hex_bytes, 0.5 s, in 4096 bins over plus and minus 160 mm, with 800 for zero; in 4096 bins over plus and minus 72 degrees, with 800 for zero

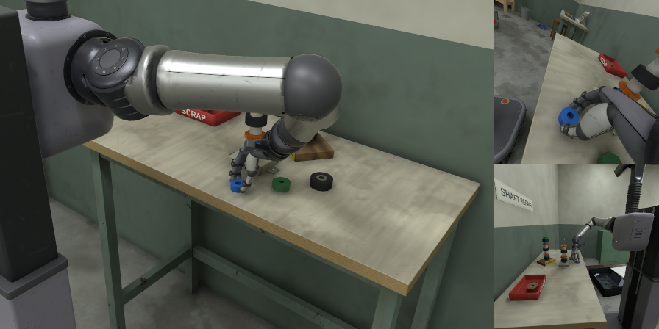R 10 581 969, -32 94 -13, -39 0 92, 27, tips 12 18 105, 20 58 106, 6 59 106, -8 34 56. Base. Camera 1396, 2 48 87, 100 -4 0

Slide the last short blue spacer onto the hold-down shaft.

8C8853513800800800D9880185D7F87FE7CA7FC7F97CC7F78008007D4800800800
